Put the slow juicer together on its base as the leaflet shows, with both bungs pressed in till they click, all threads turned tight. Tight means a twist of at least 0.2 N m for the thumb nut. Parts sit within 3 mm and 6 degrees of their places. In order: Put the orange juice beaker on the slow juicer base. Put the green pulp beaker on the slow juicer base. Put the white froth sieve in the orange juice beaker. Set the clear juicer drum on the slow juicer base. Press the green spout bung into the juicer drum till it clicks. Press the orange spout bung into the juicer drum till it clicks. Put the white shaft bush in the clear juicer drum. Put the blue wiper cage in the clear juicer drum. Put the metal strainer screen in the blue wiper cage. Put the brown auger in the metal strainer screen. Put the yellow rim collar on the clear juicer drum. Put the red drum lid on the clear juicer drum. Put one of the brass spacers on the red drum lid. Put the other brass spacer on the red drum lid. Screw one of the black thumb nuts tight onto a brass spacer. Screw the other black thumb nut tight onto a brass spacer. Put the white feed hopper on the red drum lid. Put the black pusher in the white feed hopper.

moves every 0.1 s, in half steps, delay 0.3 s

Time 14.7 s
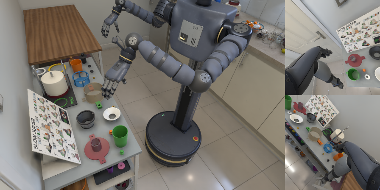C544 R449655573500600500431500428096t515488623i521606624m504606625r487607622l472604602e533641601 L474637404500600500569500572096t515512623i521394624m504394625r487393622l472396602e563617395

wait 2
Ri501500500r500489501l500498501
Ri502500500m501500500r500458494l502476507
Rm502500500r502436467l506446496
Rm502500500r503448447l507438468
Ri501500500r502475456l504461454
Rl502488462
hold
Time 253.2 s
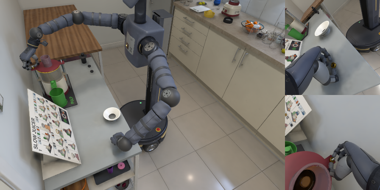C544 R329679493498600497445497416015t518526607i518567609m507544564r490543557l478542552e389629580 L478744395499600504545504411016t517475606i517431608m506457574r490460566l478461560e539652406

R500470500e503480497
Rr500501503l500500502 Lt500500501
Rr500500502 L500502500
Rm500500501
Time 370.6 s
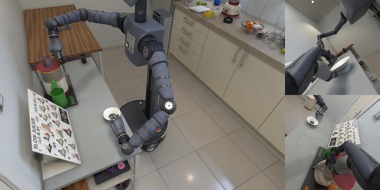C544 R371674514500600501540500408017t514531624i524557624m506568626r489542556l478542551e390637606 L468727427464559572526581447030t515476624i523431626m506431625r490460566l479461560e542684421

R495498498500414500500t501494500i500511500m500502500r500498506l501498505
R499498498500412500500t502497500i499511500m501499499r500499504l500499503
R502500499500418500500i499504501m501496500r500500503l501498505
R502498499500448500500i499500501r500500502
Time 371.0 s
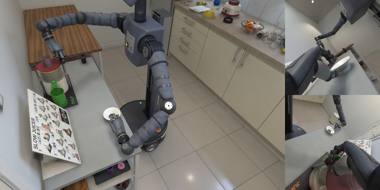C544 R370674514500600500584500446031t513524624i524567625m506574626r490541559l478541554e388637589 L468727427464559572527581447030t515476624i523431626m506431625r490460566l479461560e542684421

hold
Rt501500501i500498500r500500502l500500502
Rr500500502
Rr500500502
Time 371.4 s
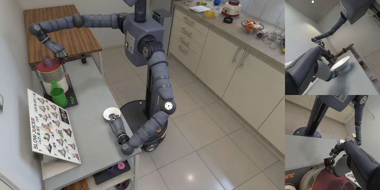C544 R370674514500600500598500482032t514523624i523571625m507570626r490540563l479539558e388636578 L468727427464559572527581447030t515476624i523431626m506431625r490460566l479461560e542684421

R500500500r500500502
hold
R499500503
hold
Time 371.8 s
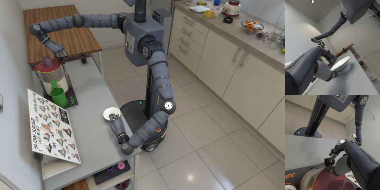C544 R370674514500600500598500482032t515523625i523570625m507570626r490540565l478539560e388636578 L468727427464559572527581447030t515476624i523431626m506431625r490460566l479461560e542684421

hold
hold
R502502499t500505500i500496500m500495500
R504502498t500506500i500495500m500494500
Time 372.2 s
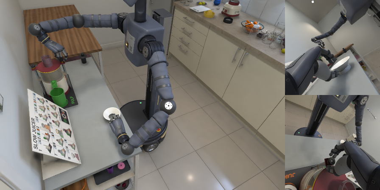C544 R370674514500600500598500482032t515523625i523570625m507570626r490540566l478539560e388636578 L468727427464559572527581447030t515476624i523431626m506431625r490460566l479461560e542684421

Rt500506500i500495500m500494500
R500500500500502500500t500503500i500495500m500494500
R500500500500520500500t500500499i500495500m500499499e499494518
R500500500500542500500i500495500
R500500500500552500500t500503499i500499500m500497499
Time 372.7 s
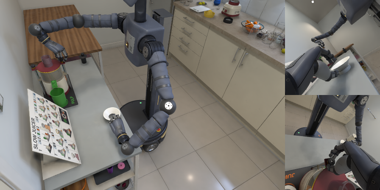C544 R370675514500600500598500482023t515527625i523565625m507565626r490540566l478539560e388636578 L468727427464559572527581447030t515476624i523431626m506431625r490460566l479461560e542684421

R500500500500552500500t501515497i499494498m499491498r500500499l501500499
R500500500500552500500t502526492i498489496m499486495r500500497l501500497
R499500498500552500500t503530489i498487495m499483493e503498555
R499500498498552501500t505531487i498487494m499481491r500500497
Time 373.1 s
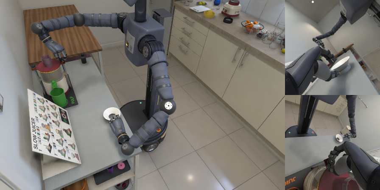C544 R370675514500600500588500453021t515528624i524561626m507565626r490540566l478539560e388637588 L468727427464559572527581447030t515476624i523431626m506431625r490460566l479461560e541684421

R498500496498548501500t507531487i498488495r500500497l501500498
R498498496498530501500t509531487i498490496l501500498
Rt511531487m497479490r500500497l500500498
R496498495500502500500t513531487l500500498
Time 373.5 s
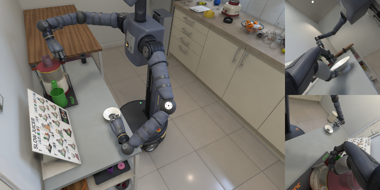C544 R371675514500600500564500423016t510531624i524557624m508565626r490540562l479539557e389637599 L468727427464559572526581447030t515476624i523431626m506431625r490460566l479461560e542684421

Rt514531487r500501497l500500498
hold
R499500498500500500500t514531486r500501498l500501498
hold
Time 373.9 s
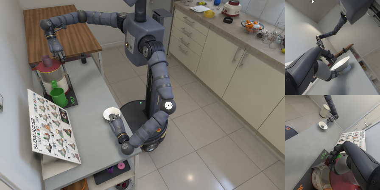C544 R371675514500600500557500418016t509531624i524557624m509565626r490540559l479539554e389637601 L468727427464559572527581447030t515476624i523431626m506431625r490460566l479461560e542684421

R499500498t515532486m496478489r499501499
hold
R500500500500500500500t515532486r500501499l500501499
Rm502480490r500501499
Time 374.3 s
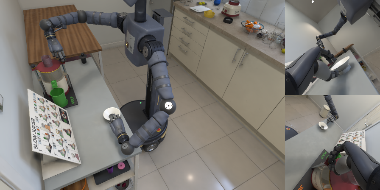C544 R371675514501600500558500418016t510531623i524557624m509565626r490541557l479540552e389637601 L468727427464559572527581447030t515476624i523431626m506431625r490460566l479461560e542684421

Ri497489495m503483492l500501499
hold
hold
hold
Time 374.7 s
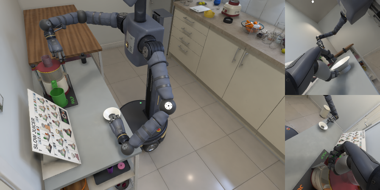C544 R370675514501600500558500419016t514531624i525559625m505564625r490542556l478541551e389637600 L468727427464559572527581447030t515476624i523431626m506431625r490460566l479461560e542684421

hold
Rt508521493i498492497m501487495 L496508510
Rt502505499i499498499m500497499 L491518521
Rt500499500i500501500m500501500 L487524527
R503496501t501498500i500503500m500502500 L488524529
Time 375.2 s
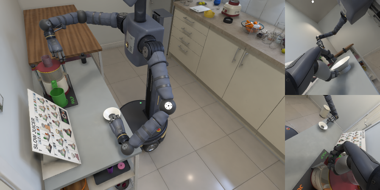C544 R370675514501600500558500419016t514531624i524559624m504564625r490542556l478542551e389637601 L467728427464559572527581447030t515476624i523431626m506431625r490460566l479461560e541684421

R502480499501502502500t502497500i500504500m500503500 L489520526
R499462498t502495499i500506500m500505499r500500501l500500501 L492514518
R499452498t501489500i500512501m501511499r500500503l500499504 L496506510
R499456498t501491501i500511501m502508500r500499504l500499503
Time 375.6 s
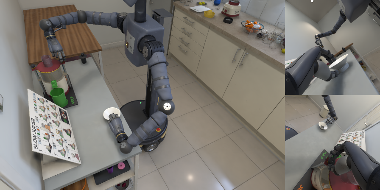C544 R370674514501600500558500418021t513528624i525561624m504566626r490542556l478542551e389637601 L465733433464559572527581448030t515476624i523431626m506431625r490460566l479461560e540688424

R500472500i499508501r500498507l501498505 L500500500
R500490500l500500503
Rr500500504l500500503
Rm501499500r500500502l500500502
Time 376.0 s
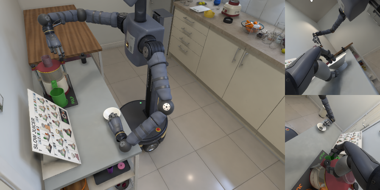C544 R370665514500600500557500418041t515519624i525573625m505576625r490542559l478541554e389633599 L464734435464559572527581447030t515476624i523431626m506431625r490460566l479461560e540689424

R500502504t500504500i500498500m501496500r500500502l501499503e500510500 Lt500495500i500505500m500504500e505508496
R501506519t500508499i500496499m500497499l501499502e502512516 Lt500494500i500506500m500505500
R503512540t500503500i500498500m500498500 Li500506500m500505500e501504497
R507518569500498500500m500499500 Lt500495500i500506500m500505500
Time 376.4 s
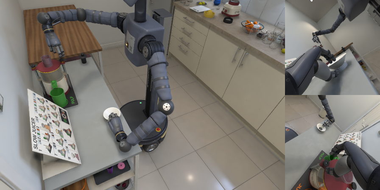C544 R370664514500600500557500418043t515518625i524575626m506576626r490541565l478540558e389634599 L464734435464559572527581447030t515476624i523431626m506431625r490460566l479461560e540689424

R510524591500496500500t500498500e521516578 Lt500496500i500506500m500505500
R511526599500494500500e528512584 Lt500496500i500506500m500505500
R510534602499494498500e534514583 Lt500496500i500506500m500505500
R506540599499496498500e540516581 Lt500495500i500506500m500505500
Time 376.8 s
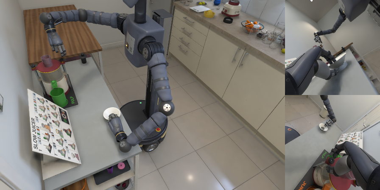C544 R371668525500600500558501418036t515522625i524573626m506573625r490540566l479539559e392637612 L464734435464559572527581448016t515469624i524439626m506437625r490460566l479461560e541689424

R504546598502496499500e541514572 Lt500495500i500507500m500505500
R503550596502494499500 L500500500500502500500t500495500i500502499m500505500
R502552594500494500500 Lt500495500m500505500
R500554593500494500500 Lt500495498i499505498m500502499
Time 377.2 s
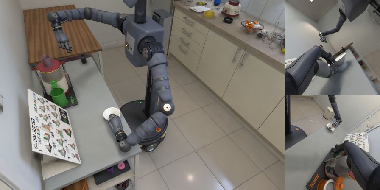C544 R373675547500600500561500421037t515521624i524573626m506572625r490540566l479539559e400640629 L464734435464559572527581447005t515464625i524445626m506443625r490460566l479461560e541690424

R499556591500494500500 Lt501486494i498511497m500506496r500500498l500500498
R499558591 Lt502478490i496516495m499510493r500500497l501500497
R499558591502496499500 L500498500t503476489i496515494m499511493
R501558591 L500486500t503476489i496515494m499511494r500500497l501499497
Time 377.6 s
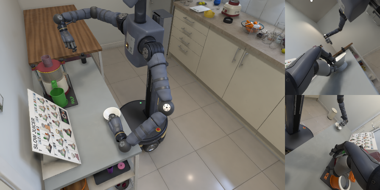C544 R373687568500600500564500423037t515521624i524573626m506572625r490540566l479539559e409643641 L464734435464559573526581447000t515461625i524447626m506446626r490460566l479461559e540690424

R501556591 L500472500m499510495r500500497
R502554588 L497450503501496502500t503475489l500500498e528488499
R503550581 L490432508501492502500t504475489i494511495m498511494r500500497l500500498e538494508
R503536564 L476420521501486502500e540508523
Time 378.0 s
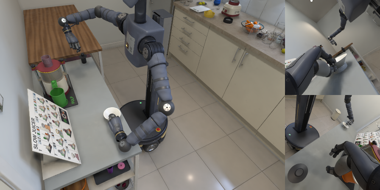C544 R373700588500600500566500425037t515521624i524573626m506572625r490540566l479539559e418644649 L464732435465559573526581447000t515461624i526450626m507447625r490460562l479460556e542688423

R502522542 L459416532502480504500r500499497l500499498e534524536
R499512520 L448420541504474505500e528530541
R500504504 L439426547505472507500
L434432551503470507500i495512495r499499498l500499498
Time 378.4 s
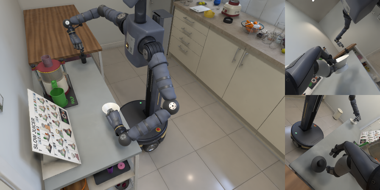C544 R373709604500600500566500425037t515521624i524573626m506572625r490540566l479539559e422643653 L460717438458558570529581449000t514461624i525450625m505447625r491460559l479460553e550690427

L434436555502468506500
L435436557505466507500e506514519
L433436558503464507500t505475489i496514494r500498499e499512513
L434438560503464507500e491510504
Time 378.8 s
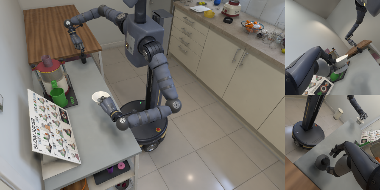C544 R373710605500600500566500425037t515521624i524573626m506572625r490540566l479539559e422643653 L445701448442555560536583458000t514461624i524449626m505447625r490458557l478459552e553694433

L436438559503466507500e481500486
L443446551503470507500e473482466
L451456544502474506500
R500500500 L454462541502476506500
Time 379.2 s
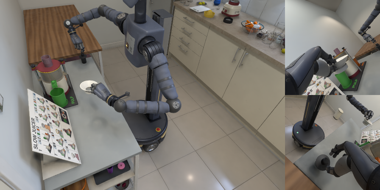C544 R373710605500600500566500425037t515521624i524573626m506572625r490540566l479539559e422644653 L430687460426551544542586470000t515461624i526450626m505447625r490457556l478458551e551695433

L458464539502478506500e434428423
L462468533502480504500t505475489i493514494e425432434
L462474529501480502500e424458458
L459472532502480504500
